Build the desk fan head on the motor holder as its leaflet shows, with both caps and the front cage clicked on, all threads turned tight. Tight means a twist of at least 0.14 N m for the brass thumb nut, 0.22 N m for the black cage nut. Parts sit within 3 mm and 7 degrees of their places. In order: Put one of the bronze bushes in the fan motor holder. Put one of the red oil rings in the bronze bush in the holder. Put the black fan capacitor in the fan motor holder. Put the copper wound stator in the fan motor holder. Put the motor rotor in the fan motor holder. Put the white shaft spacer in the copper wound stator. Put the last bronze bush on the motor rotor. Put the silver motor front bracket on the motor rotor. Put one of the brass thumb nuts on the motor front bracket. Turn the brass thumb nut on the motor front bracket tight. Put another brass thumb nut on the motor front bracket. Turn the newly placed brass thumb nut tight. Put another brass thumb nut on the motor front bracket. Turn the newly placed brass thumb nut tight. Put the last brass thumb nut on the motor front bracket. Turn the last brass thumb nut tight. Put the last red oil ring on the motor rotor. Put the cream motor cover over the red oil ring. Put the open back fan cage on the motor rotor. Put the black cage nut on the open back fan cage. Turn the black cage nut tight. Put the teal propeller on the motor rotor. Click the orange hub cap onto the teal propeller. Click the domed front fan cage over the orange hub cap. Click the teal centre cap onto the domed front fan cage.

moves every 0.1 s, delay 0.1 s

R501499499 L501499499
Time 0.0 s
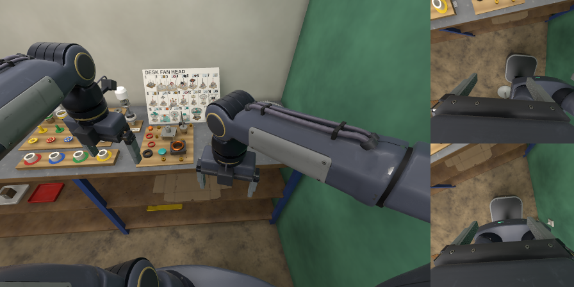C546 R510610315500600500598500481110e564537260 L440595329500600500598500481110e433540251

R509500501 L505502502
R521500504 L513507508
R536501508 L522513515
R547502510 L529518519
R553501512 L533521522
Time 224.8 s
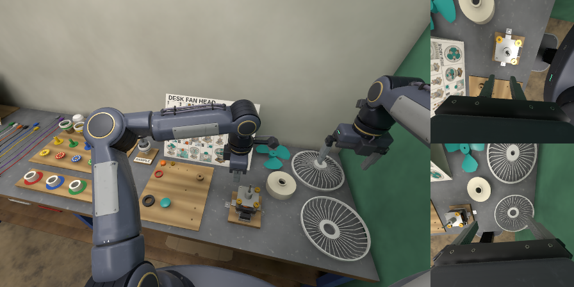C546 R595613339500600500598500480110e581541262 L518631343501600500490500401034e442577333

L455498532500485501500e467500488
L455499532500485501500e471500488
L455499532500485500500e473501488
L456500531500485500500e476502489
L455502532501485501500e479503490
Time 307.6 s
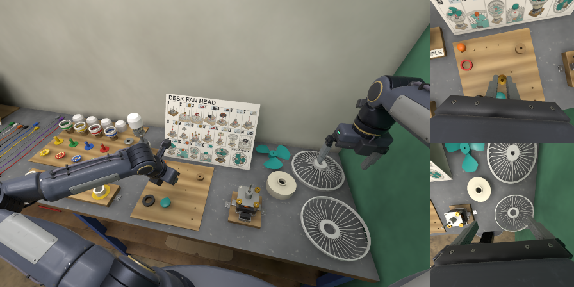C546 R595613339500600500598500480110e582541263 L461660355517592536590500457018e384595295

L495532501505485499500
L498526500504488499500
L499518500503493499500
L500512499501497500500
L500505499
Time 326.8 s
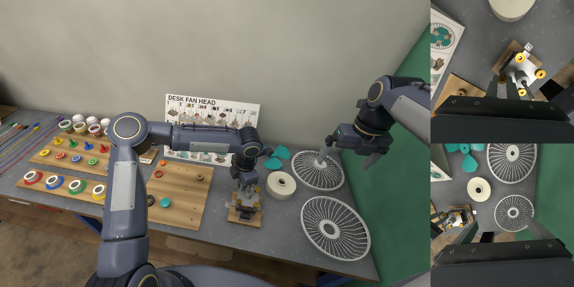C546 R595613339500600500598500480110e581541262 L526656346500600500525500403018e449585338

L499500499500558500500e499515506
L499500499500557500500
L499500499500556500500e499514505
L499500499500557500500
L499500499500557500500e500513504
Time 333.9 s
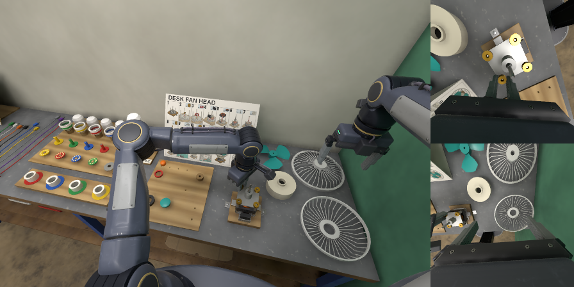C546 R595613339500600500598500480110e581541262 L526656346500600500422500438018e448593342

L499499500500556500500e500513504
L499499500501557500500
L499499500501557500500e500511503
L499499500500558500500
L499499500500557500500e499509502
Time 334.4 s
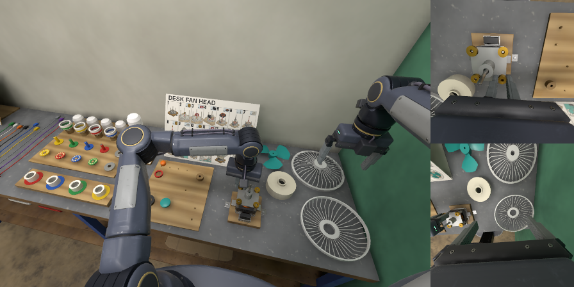C546 R595613339500600500598500480110e581541262 L526656346500600500407500537018e448599344

L499499500500553499510
L499499499500533499507e499506501
L499499499500513500500
hold
L500499499500496500500
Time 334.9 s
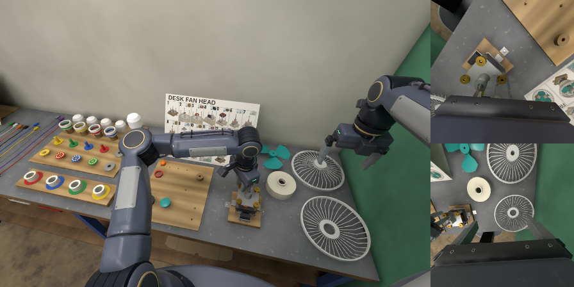C546 R595613339500600500598500480110e581541262 L526656346500600500454500589025e448603344

L500500499500477500500e500499500
L500500499500456500500
L500500499500445500500e500491498
L500499499501443500500e500491498
L499499499501443500500
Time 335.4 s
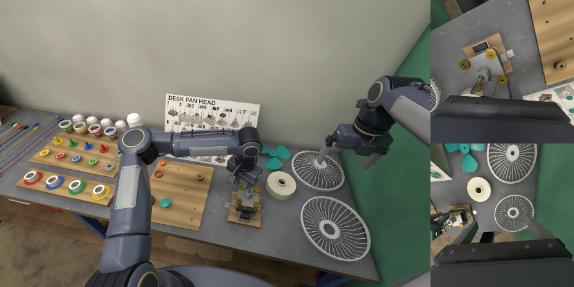C546 R595614339500600500598500480110e581541262 L526656346500600499415500553025e448600344

L499499499500443500500e500489497
L499499499500443500500e500491497
L500499499500442500500
L500499499500443500500e501490497
L499499499500443500500
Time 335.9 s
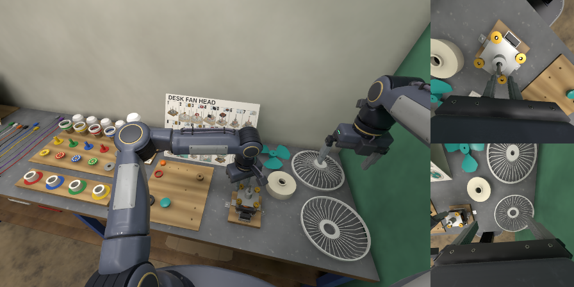C546 R595613339500600500598500480110e581541262 L526656346500600500412500453025e448594342

L499499499500442500500e500490497
L499499499500443500500
L500500499500444500500e502489496
L500499499500444500500
L500499500500442500500e502488495
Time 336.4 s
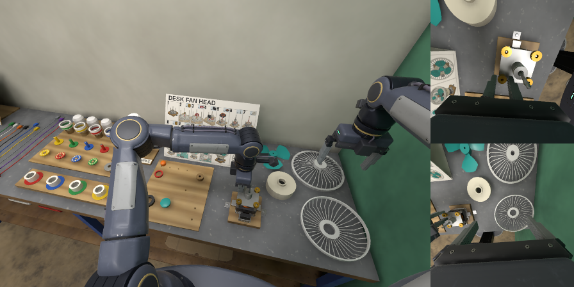C546 R595614339500600500598500480110e581541262 L526656346500600500495500400025e449588340

L499499500500443500500
L499500499500443500500e503488495
L499499499500444500500
L499499499500443500500e503488494
L500499499500444500500
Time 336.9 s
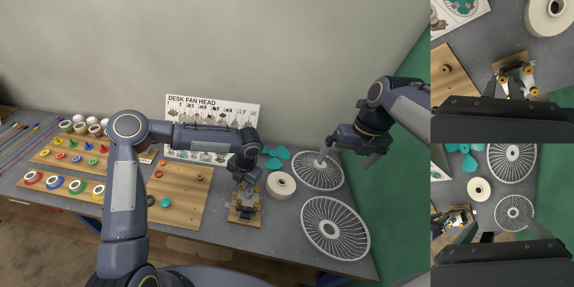C546 R595614339500600500598500480110e581541262 L526657346500600500584500446025e450581337

L500499499500444500500e504487493
L500499499500443500500
L499499499500442500500e505487492
L499499499501443500500
L499499499501443500500e505488492
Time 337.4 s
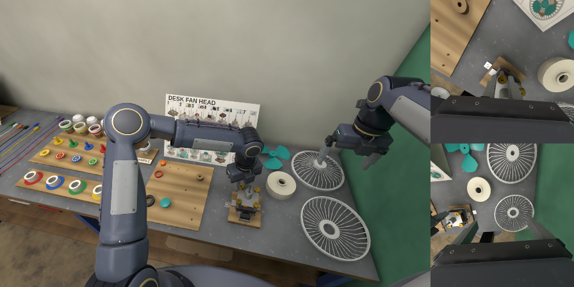C546 R595614339500600500598500480110e581541262 L526656346500600499589500546025e453573333

L500499499500448500500
L499499500500467500500
L499499500500488499500
hold
L499500499500500500475
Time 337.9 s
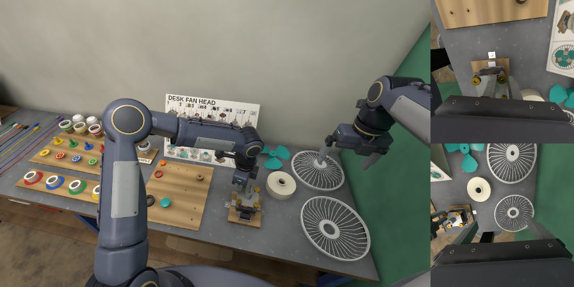C546 R595613339500600500598500480110e581541262 L526656346500600500537500593025e455568329

hold
hold
hold
L500499499
hold
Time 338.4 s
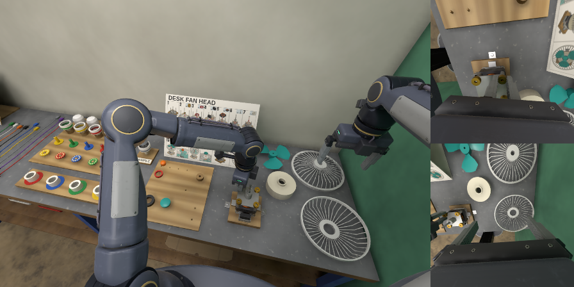C546 R595613339500600500598500480110e581541262 L526656346500600500537500593018e455569329

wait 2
L500499499500523500500
L500499499500547500500e494512509
L500499499500557499500
L500499499500557499500e493516510
L500499499500556500500
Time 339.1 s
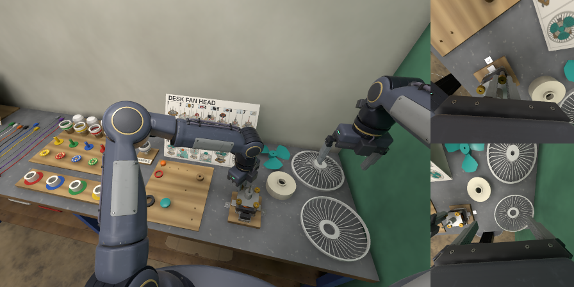C546 R595614339500600500598500480110e581541262 L526656346500600500579500561018e454572332

L500499499500556500500e495516509
L499499499500557500500
L499499499500557500500e495516509
L499499499500556500500
L499499499500557500500e497515507
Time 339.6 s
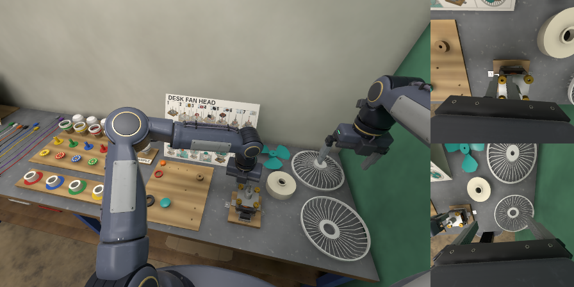C546 R595613339500600500598500480110e581541262 L526656346500600500593500462018e450580336

L499499499500557500500
L499499499500557500500e497516507
L499499499500557500500
L499499499500557500500e498515506
L499499499500557500500
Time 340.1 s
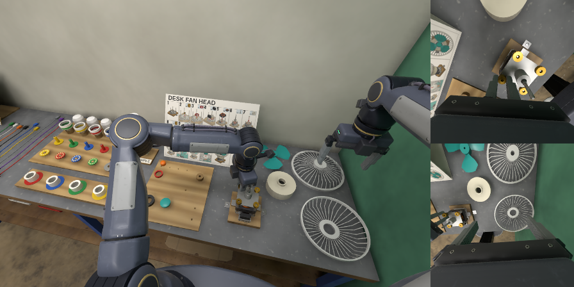C546 R595613339500600500598500480110e581541262 L526656346500600500514500401018e449587339

L499499499500557500500e499514505
L499499500500556500500
L499499500500557500500e499513504
L499499500500557500500
L499499500501556500500e500513504
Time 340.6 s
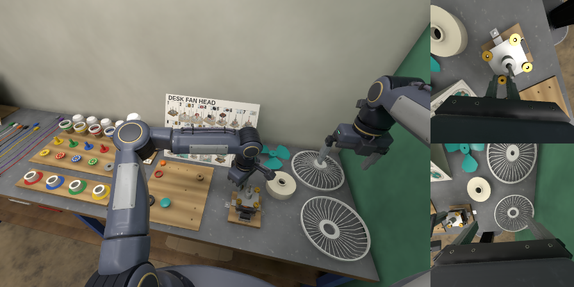C546 R595613339500600500598500480110e581541262 L526656346500600500421500438018e448594342

L499499500501557500500
L499499500500556500500e500511503
L499499500500557500500
L499499500500557500500e499509502
L499499500500557499500
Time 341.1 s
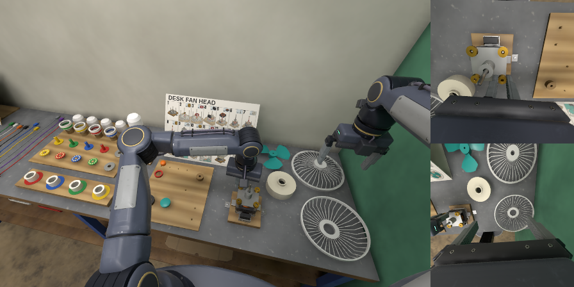C546 R595613339500600500598500480110e581541262 L526656346500600500407500537018e448600344

L499499500500554499510e499510502
L499499500500534500507
L500499500500512500500
hold
hold
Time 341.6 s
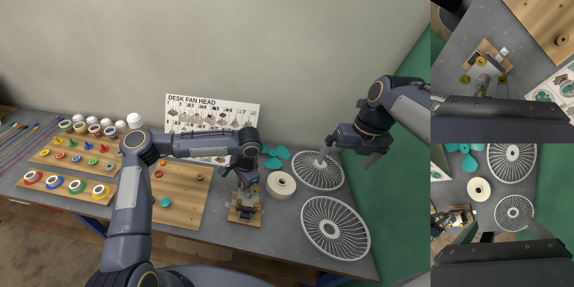C546 R595613339500600500598500480110e581541262 L526656346500600500454500589019e449603344

L499500498
L499500498500496500500
L499499499500477500500e501499500
L500499499500456500500
L500500499500445500500e499491498
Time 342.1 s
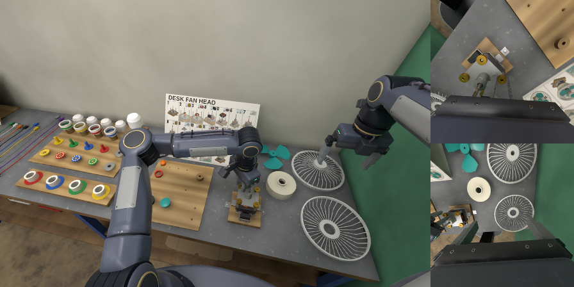C546 R595613339500600500598500480110e581541262 L526656346500600500443500582025e448602344

L499499499501443500500e500491498
L499499499501444500500
L500499499500444500500e501492498
L500499499500443500500
L499499499500443500500e500490497
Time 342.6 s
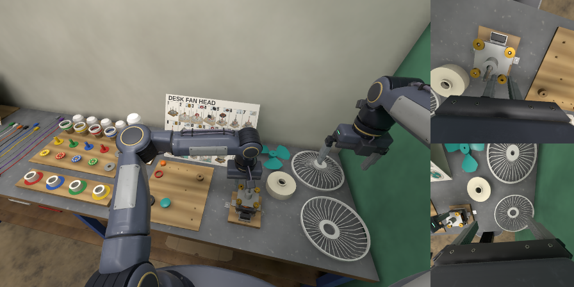C546 R595614339500600500598500480110e581541262 L526657346500600500400500494025e448598343

L499499499500443500500
L499500499500443500500e501490497
L500499499500444500500
L500499499500443500500e501489496
L500499500500444500500
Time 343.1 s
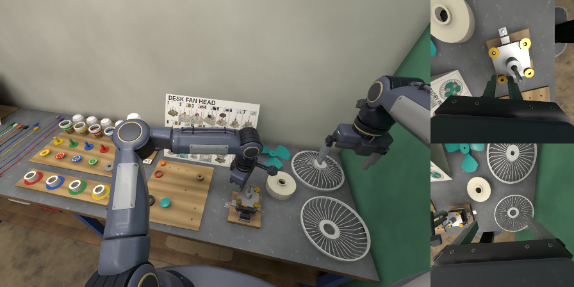C546 R595614339500600500598500480110e581541262 L526656346500600500456500410025e449591341

L499499499500444500500e501489496
L499499499500443500500
L499500499500443500500e502488495
L500499499500444500500
L500499499500443500500e503488494
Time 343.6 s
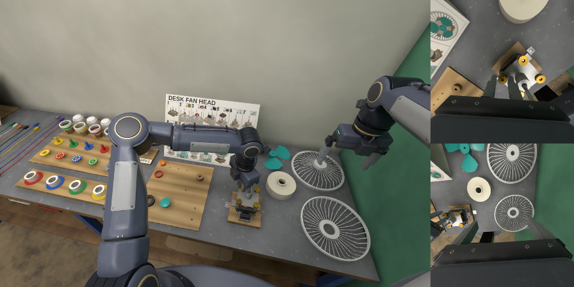C546 R595614339500600500598500480110e581541262 L526657346500600500555500416025e450584338

L499499499500443500500
L499499499500444500500e503488494
L499499499500443500500
L500500499500444500500e505488493
L500499499501444500500
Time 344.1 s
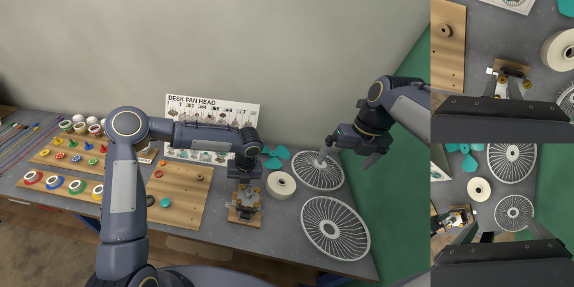C546 R595613339500600500598500480110e581541262 L526656346500600499600500506025e452577335

L499499500501444500500e505488493
L499499499500443500500
L499500499500448500500
L500499499500466499500
L500499499500488499500
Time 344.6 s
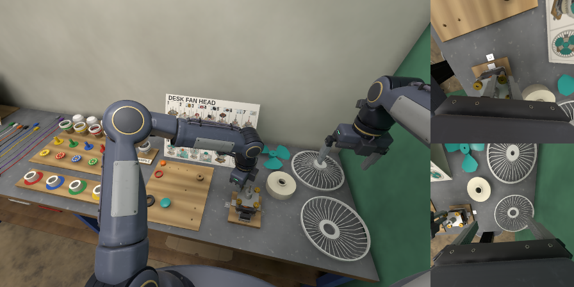C546 R595614339500600500598500480110e581541262 L526657346500600500547500588025e455570330

L499500499500498500500
L499499500500500500475
L499499499
hold
hold
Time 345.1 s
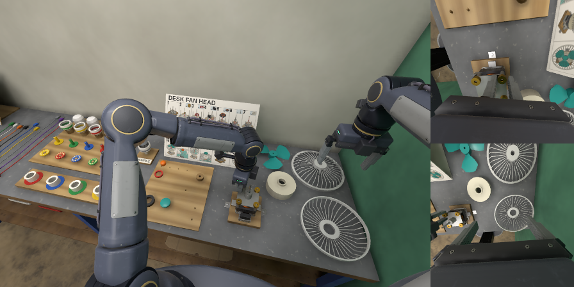C546 R595614339500600500598500480110e581541262 L526656346500600500537500593025e455569329

hold
hold
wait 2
L499499499500523500500e497509506
L499499499500546500500
L499499499500555500500e494516511
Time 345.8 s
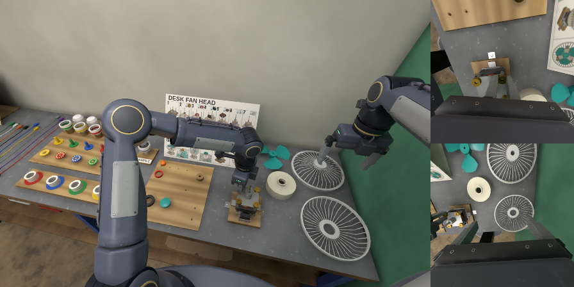C546 R595613339500600500598500480110e581541262 L526656346500600500549500587018e454570330

L499499499500556500500
L499499499500557500500e495516510
L499499499500557500500
L499499499500556500500e496515508
L499499499500556500500
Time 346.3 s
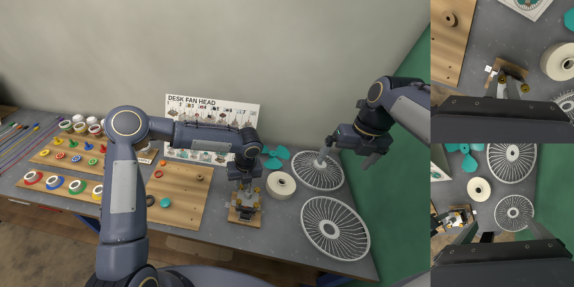C546 R595614339500600500598500480110e581541262 L526657346500600500600500503018e451577335

L499499499500556500500e497516508
L499499499500557500500
L499499499500557500500e497515507
L499499499500557500500
L499499499500556500500e498515506
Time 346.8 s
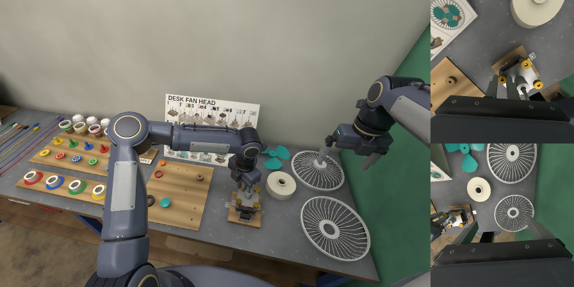C546 R595614339500600500598500480110e581541262 L526657346500600500553500415018e449585339

L499499499500558500500
L499499499500556500500e499514505
L499499499500556500500
L499499499500557500500e499513504
L499499499500556500500
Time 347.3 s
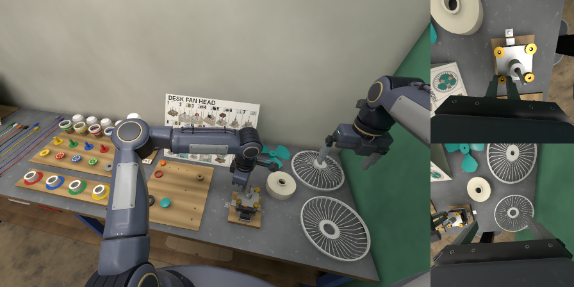C546 R595614339500600500598500480110e581541262 L526656346500600500453500412018e448592341

L499499499500556500500e500513504
L499499499500557500500
L499499499500557500500e500513504
L499499499500556500500
L499499499500558500500e500512503
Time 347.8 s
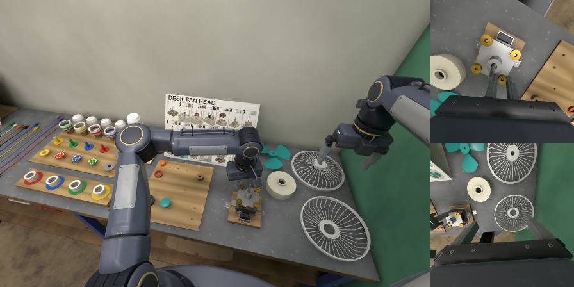C546 R595613339500600500598500480110e581541262 L526657346500600500400500495018e448598343

L499499499500556500500
L499499499500557500500e501510502
L499499499500553500510
L499499499500534500507
hold
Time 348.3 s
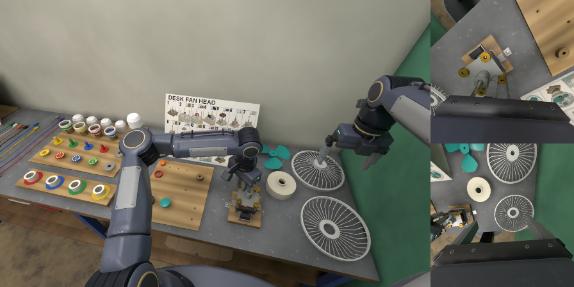C546 R595613339500600500598500480110e581541262 L526656346500600500444500583018e448603344

hold
L500500500500496500500
L500500500500478500500e500500500
L500499499500459500500
L499499499500448500500e499494499
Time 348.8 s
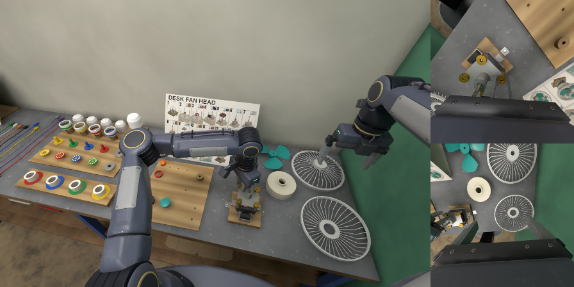C546 R595613339500600500598500480110e581541262 L526656346500600500443500582025e448602344

L499499499500447500500
L499500499500446500500e499492498
L500499499501447500500
L500499499501447500500e500492498
L500499499500447500500
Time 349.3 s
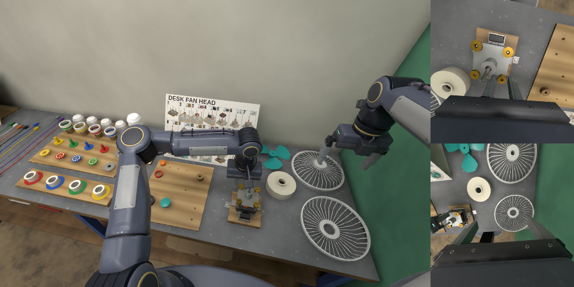C546 R595614339500600500598500480110e581541262 L526657346500600500400500500025e448598343

L499500499500448500500e500493498
L499499499500446500500
L500499499500447500500e501490497
L500499499500447500500
L499499499500447500500e501489496
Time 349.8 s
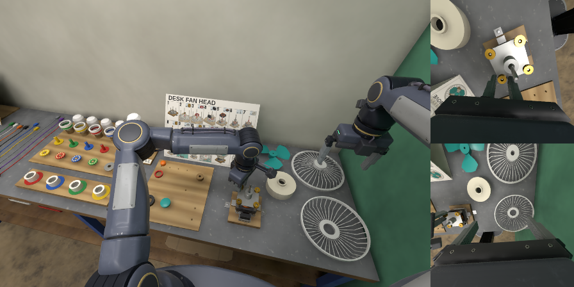C546 R595614339500600500598500480110e581541262 L526657346500600500444500417025e449593342

L499499499500447500500
L499499499500446500500e501490496
L500499500500446500500
L499500499500446500500e502490496
L500499499500447500500
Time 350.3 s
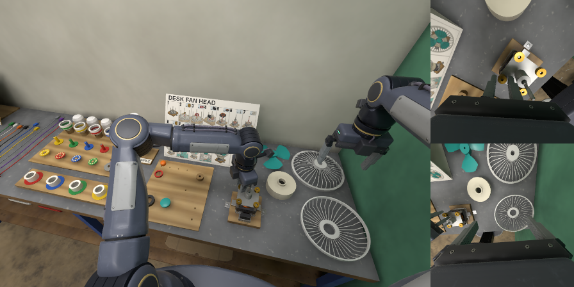C546 R595613339500600500598500480110e581541262 L526657346500600500539500408025e449586339

L500499499500446500500e503488495
L500499500501447500500
L499500499500446500500e503488494
L499499499500447499500
L499499499500448499500e503489494
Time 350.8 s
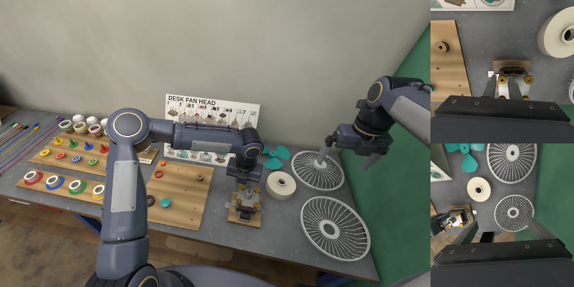C546 R595614339500600500598500480110e581541262 L526657346500600500598500481025e451579336

L499499499500449500500
L499500499500468500500
L500499499500489500500
hold
L499499500500500500475
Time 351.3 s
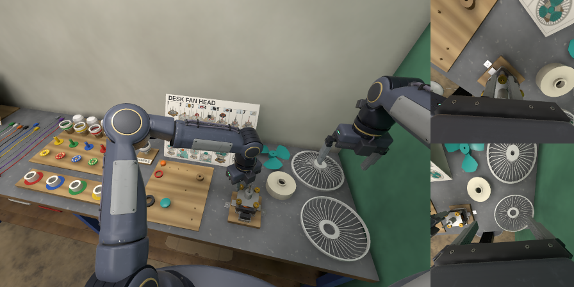C546 R595614339500600500598500480110e581541262 L526657346500600500589500546025e453574333

hold
hold
hold
hold
hold
L500500499500522500500e497508504
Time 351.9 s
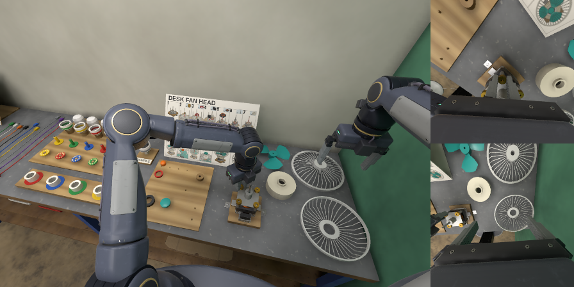C546 R595614339500600500598500480110e581541262 L526657346500600500589500546018e453574333

L500500499500543500500
L500500499500552500500e495515508
L499500499500552500500
L499500499500553500500e495515508
L499500499500553500500
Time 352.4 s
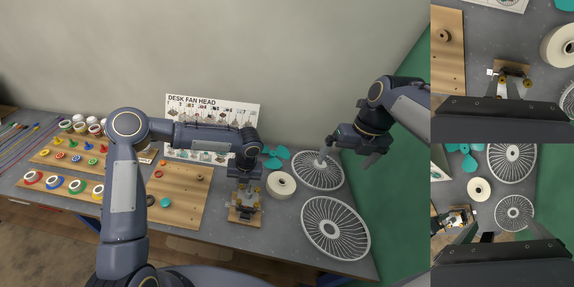C546 R595613339500600500598500480110e581541262 L526656346500600500598500479018e451579336

L499500499500553500500e496515507
L499500499500552500500
L499500499500552500500e497514506
L499500499500553500500
L499500499500552500500e498515506
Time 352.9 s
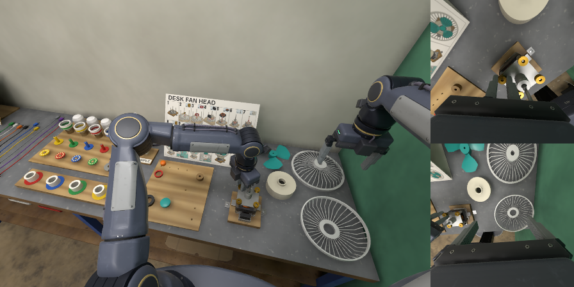C546 R595613339500600500598500480110e581541262 L526656346500600500538500407018e449586339

L499500499500552500500
L499500499500553500500
L499500500500553500500e499512504
L499500500500553500500
L499500500500552500500e499513504
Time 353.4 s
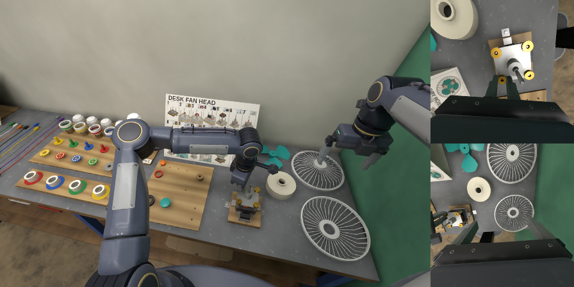C546 R595614339500600500598500480110e581541262 L526657346500600500445500417018e448593342

L499500500500553500500
L499500500501553500500e500511503
L499500500501552500500
L499500500500553500500e500511503
L499500500500552500500
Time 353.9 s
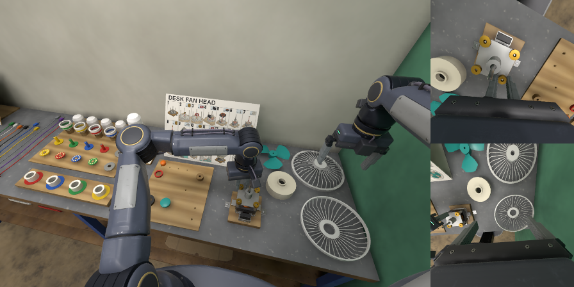C546 R595613339500600500598500480110e581541263 L526656346500600500400500498018e448598343

L499500500500550500500e499509502
L500500500501532500500
hold
hold
hold
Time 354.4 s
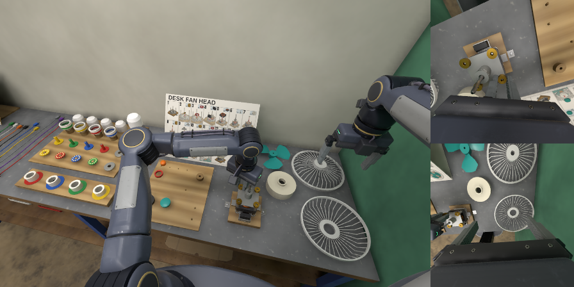C546 R595613339500600500598500480110e581541262 L526656346500600500419500559018e448601344

L499500499500523500500e500505501
L499500499500541500500
L499500499500533500500
hold
hold
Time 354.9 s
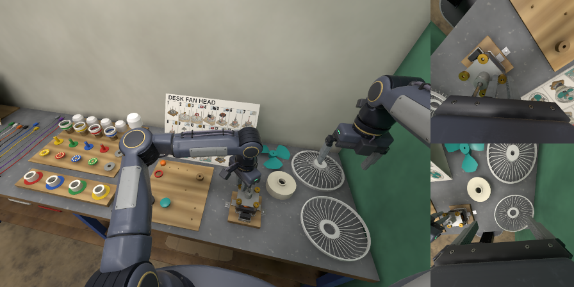C546 R595613339500600500598500480110e581541262 L526656346500600500447500585019e448602344

hold
L499500499500500500510
L499500499500500500507
hold
hold
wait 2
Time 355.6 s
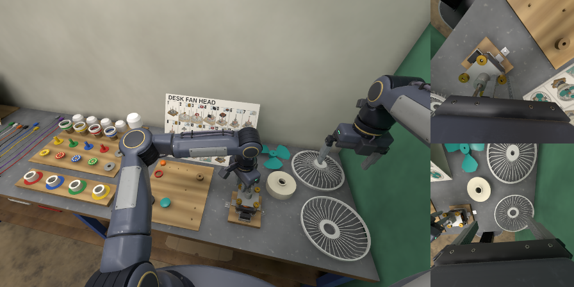C546 R595613339500600500598500480110e581541262 L526657346500600500448500586025e448602344

L500499499500489500500e501503501
L500499499500468500500
L500499500500453500500e499494499
L499499500500447500500
L499499499500447500500e499492498
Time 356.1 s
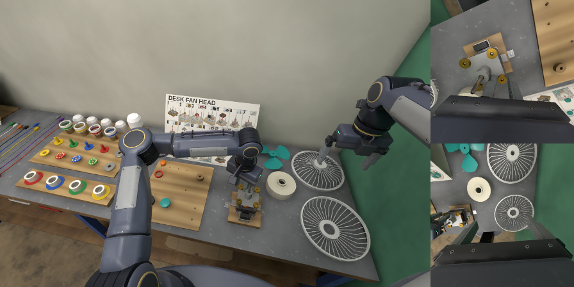C546 R595614339500600500598500480110e581541262 L526657346500600500414500551025e448602344

L499499499501446500500
L500499499500446500500e500492498
L500499499500447500500
L500499499500459500500e500494498
L500499499500479500500
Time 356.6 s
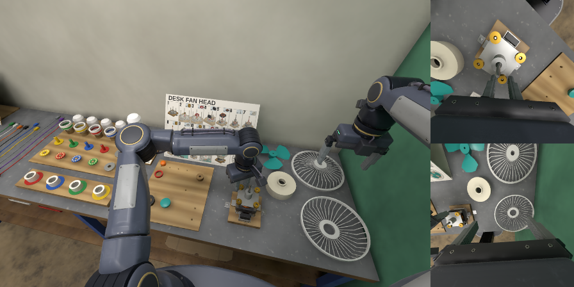C546 R595614339500600500598500480110e581541262 L526657346500600500409500458025e448597343

L499499499500494500500
hold
L499500499500500500475
hold
hold
hold
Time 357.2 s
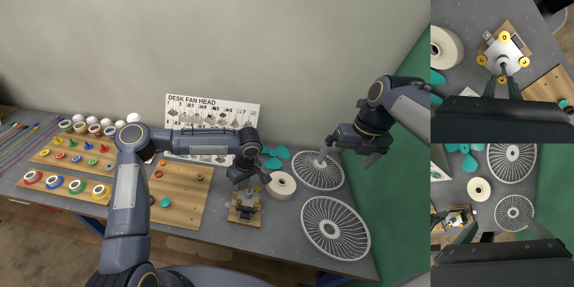C546 R595613339500600500598500480110e581541262 L526657346500600500414500448025e448595342

hold
hold
L500499499500512500500
L500499499500533500500e500506502
L499499499500536500500
